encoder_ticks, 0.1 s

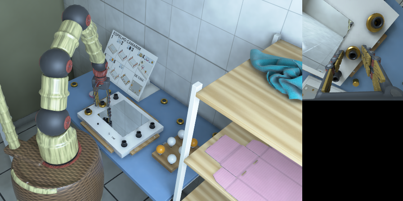R joints -10 24 34 97 1 24 -4, 543 94 54, 1 1 -100, -23 97 0, 54. Torso joints 296. Base. Camera -645 -665 1307, 70 27 -66, 40 -92 5
1932,2323,2438,3151,2056,2320,2008,54,296,0,0,2048

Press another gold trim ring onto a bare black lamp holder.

1932,2323,2438,3151,2057,2320,2007,54,296,0,0,2048
